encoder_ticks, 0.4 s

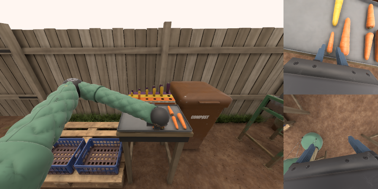R joints 34 126 -26 124 121 -85 14, 426 -606 294, 0 0 -100, 0 -100 0, 110. L joints 94 33 -100 134 -127 96 -67, 612 32 46, 58 12 -81, 20 -98 0, 34. Torso joints 514. Base. Head 12 27. Camera 147 15 503, 87 19 -46, 21 -98 0
2438,3480,1752,3456,3429,1086,2205,110,3113,2419,912,3569,607,3145,1290,34,514,0,0,2048,2187,2356

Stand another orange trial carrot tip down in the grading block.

2438,3483,1763,3449,3438,1076,2202,110,3114,2416,894,3568,596,3134,1299,34,504,0,0,2048,2186,2357
